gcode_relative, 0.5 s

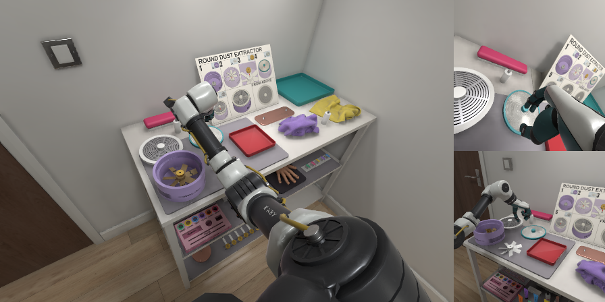R 585 -488 910, 0 -1 -100, 76 -65 1, 31, tips 15 24 124, 24 70 125, 7 70 125, -10 41 66, -21 39 59. Base. Head -47 42. Camera 75 -66 1425, 47 -54 -69, -73 -68 4

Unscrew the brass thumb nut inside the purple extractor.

G91 G1 X-54.4 Y106.7 Z10.2 A-0.3 B0.0 C-9.8 S30.6
M100 (little) -0.3 -0.3 1.1
